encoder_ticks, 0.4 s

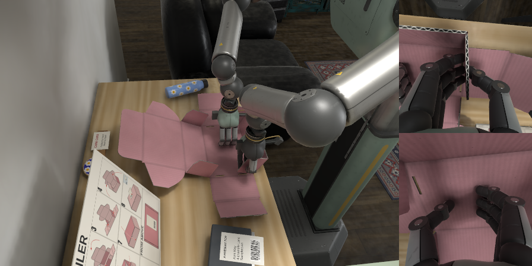R joints 62 16 -104 87 -66 -26 68, 411 -42 20, 0 0 -100, 0 100 0, 37, tips 0 -28 144, 23 26 146, 0 26 146, -23 26 146. L joints 74 29 -119 108 -58 -24 76, 365 130 52, -1 -1 -100, -1 100 -1, 0, tips 0 9 144, 23 -8 146, 0 -7 146, -23 -5 147. Torso joints 872. Base. Camera 618 734 852, -10 -69 -72, -99 11 3
2752,2230,864,3034,1299,1757,2827,37,0,-28,144,23,26,146,0,26,146,-23,26,146,2890,2374,690,3274,1391,1778,2917,0,0,9,144,23,-8,146,0,-7,146,-23,-5,147,872,0,0,2048

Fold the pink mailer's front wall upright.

2743,2229,857,3018,1315,1758,2810,39,0,-29,145,23,26,146,0,27,147,-23,27,147,2870,2361,686,3214,1418,1785,2873,0,0,-6,136,23,2,142,0,1,143,-23,6,142,870,0,0,2048
